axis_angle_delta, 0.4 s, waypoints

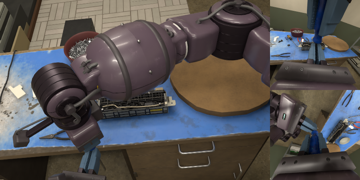R 615 27 300, 1 0 -100, 98 -22 1, 23. L 609 37 234, 55 -84 -1, -84 -55 0, 5. Camera 329 103 801, 47 -37 -80, -73 -67 -11

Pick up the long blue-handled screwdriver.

right position: 0.0 0.0 0.0; gripper: 0.0
left position: 0.0 0.0 0.0; rotation: -0.70 -0.14 -0.70 0.1; gripper: 2.7
